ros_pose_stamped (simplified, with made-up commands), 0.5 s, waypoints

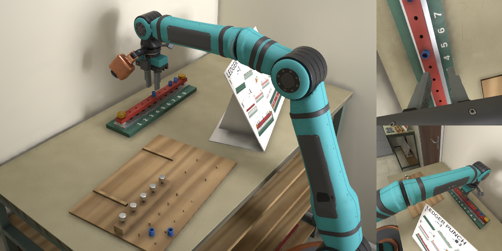R 844 -11 121, 0 0 -100, -100 -7 0, 28. Base. Camera -143 1001 878, 53 -65 -55, -78 -63 0
pose: {position: {x: 0.8435, y: -0.0114, z: 0.1206}, orientation: {x: 0.730, y: -0.683, z: -0.001, w: 0.001}}
gripper: {position: 0.0278}
base: {forward: 0.0000, left: 0.0000, turn_left: 0.000}

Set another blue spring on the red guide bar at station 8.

pose: {position: {x: 0.7113, y: 0.1344, z: 0.1421}, orientation: {x: 0.730, y: -0.683, z: -0.002, w: 0.001}}
base: {forward: 0.0000, left: -0.0001, turn_left: 0.000}
